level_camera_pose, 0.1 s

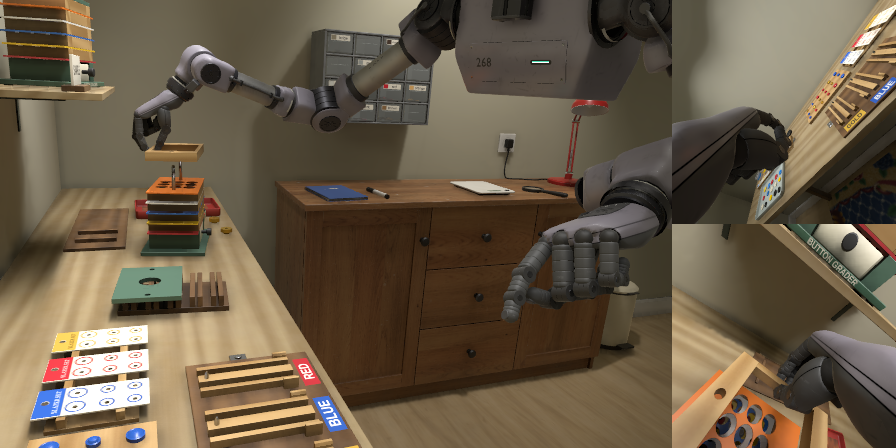R -411 168 1218, 0 100 0, -98 0 -20, 1, tips 15 40 124, 21 56 125, 5 56 125, -12 43 56, -28 40 51. L 231 211 458, -17 85 -49, 88 36 32, 0, tips 32 -78 94, 26 -110 121, 5 -40 64, -11 -38 59, -27 -36 54. Base. Camera 396, 1 26 97, 100 -5 0
R397542554500600500402500480001t500500500i500500500m500500500r500500500l500500500 L558553364483585451588536532000t500500500i500500500m500500500r500500500l500500500 B500500500

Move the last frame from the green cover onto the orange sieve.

R398543554499600498402499479000t508541474i498476488m500478487 Li500501500m500500501
